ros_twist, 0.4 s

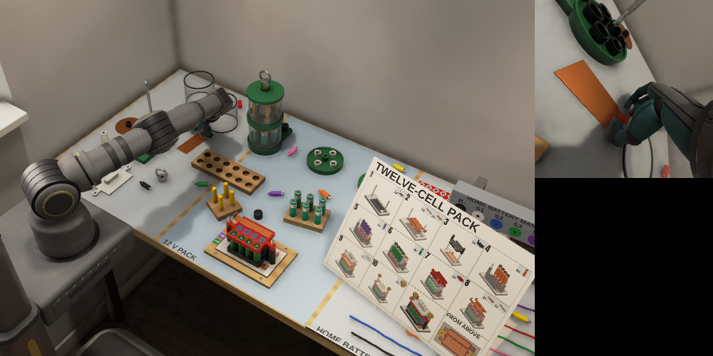R 632 71 819, 20 0 -98, 8 100 1, 17, tips 14 19 91, 14 61 91, 5 37 62. Base. Camera -459 -913 2029, 60 40 -69, 56 -83 0

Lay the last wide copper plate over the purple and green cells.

twist: {linear: {x: -0.070, y: -0.009, z: 0.049}, angular: {x: 0.01, y: 0.26, z: -0.02}}
gripper: {position: 0.031}
thumb: {thumb_x: -0.002, thumb_y: -0.015, thumb_z: 0.000}
index: {index_x: -0.003, index_y: 0.018, index_z: 0.000}
middle: {middle_x: 0.000, middle_y: 0.000, middle_z: 0.000}
cmd_vel: {linear: {x: 0.000, y: 0.000}, angular: {z: 0.000}}
